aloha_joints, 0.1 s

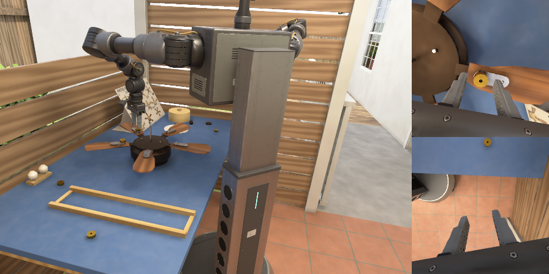R joints 114 52 -120 125 -73 6 97, 426 -350 1066, 0 0 -100, 90 -45 0, 40. L joints 93 40 -125 106 -57 -7 -104, 473 311 910, 0 0 -100, 97 22 0, 44. Torso joints 840. Base. Camera -896 661 1436, 80 -45 -39, -47 -88 6
[1.615, 0.695, -2.176, 1.845, -1.002, -0.118, -1.810, 0.40, 1.991, 0.914, -2.094, 2.189, -1.276, 0.100, 1.685, 0.36, 0.840, 0.000, 0.000, 0.000]

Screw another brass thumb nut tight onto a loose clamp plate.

[1.644, 0.848, -2.173, 1.930, -1.036, -0.140, -1.633, 0.45, 1.992, 0.910, -2.093, 2.191, -1.277, 0.101, 1.690, 0.36, 0.840, 0.000, 0.000, 0.000]
